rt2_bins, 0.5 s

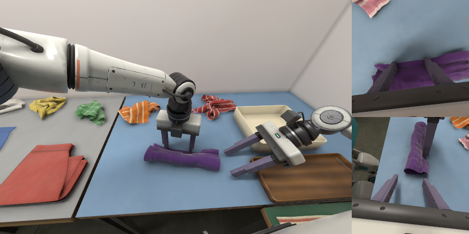R 310 -256 35, 15 72 -68, 94 -31 -13, 70. L 416 -103 14, 0 0 -100, -45 -89 0, 80. Base. Head -15 42. Camera 151 -22 427, 72 -19 -67, -26 -97 0

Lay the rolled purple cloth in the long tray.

0 128 128 128 128 128 128 115 135 125 127 127 128 130 96 128 128 128 128 128
